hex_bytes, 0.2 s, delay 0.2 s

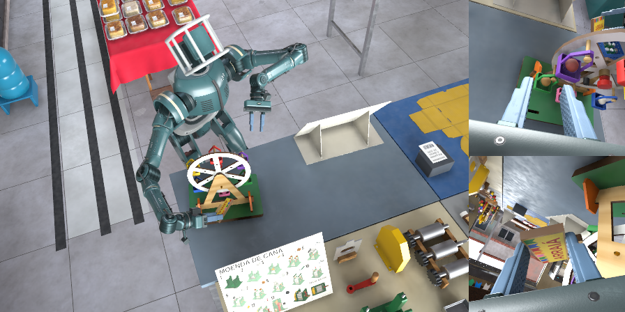R -198 1395 769, 80 46 37, -59 60 54, 43. L -20 1290 1130, -9 63 -77, -96 -26 -10, 33. Base. Camera 1631, -7 79 61, 100 9 0

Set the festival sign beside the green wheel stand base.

800800800800800800B34800800800800800800B3165675E6A9
